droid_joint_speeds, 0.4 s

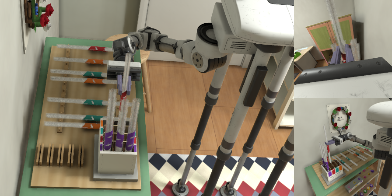R joints 60 65 -73 137 -64 34 -27, 566 244 374, 1 100 0, 100 -1 -1, 15. Torso joints 643. Base. Camera 688 1304 1366, -13 -71 -69, -99 6 13

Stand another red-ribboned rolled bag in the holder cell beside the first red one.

[-0.05, 0.01, -0.03, -0.01, -0.04, -0.06, 0.02, 0.89, 0.000, 0.000, 0.000, 0.000]
